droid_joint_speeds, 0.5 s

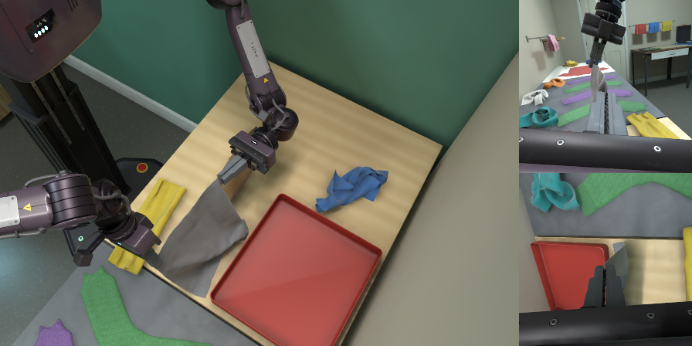R joints 54 60 -70 114 -66 -39 40, 490 -231 1029, 42 -1 -91, -91 0 -42, 2. L joints 54 26 -109 49 40 73 -110, 498 13 1023, -18 -98 4, -96 17 -20, 2. Torso joints 906. Base. Camera 817 -381 1957, -24 42 -88, 85 53 2

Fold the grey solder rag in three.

[0.01, 0.00, 0.01, 0.00, -0.01, 0.01, 0.00, 1.00, 0.01, 0.01, -0.01, 0.02, 0.00, -0.01, 0.00, 1.00, 0.000, 0.000, 0.000, 0.000]
